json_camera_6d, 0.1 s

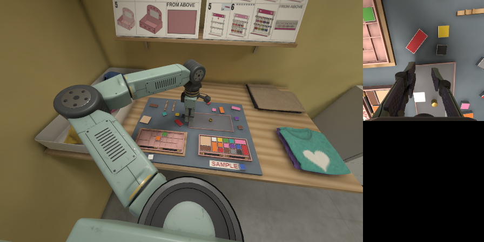R 45 -26 643, 0 66 75, 21 -74 64, 33. Base. Camera 1344, 0 -65 -76
{"arm": {"position": [0.045, -0.026, 0.643], "rotation": [-0.978, -0.156, 0.135, 0.207, -0.736, 0.645], "gripper": 0.033}, "base": [0.000, 0.000, 0.000]}

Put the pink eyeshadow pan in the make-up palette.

{"arm": {"position": [0.102, -0.055, 0.668], "rotation": [-0.973, -0.177, 0.150, 0.232, -0.737, 0.635], "gripper": 0.033}, "base": [0.000, 0.000, 0.000]}
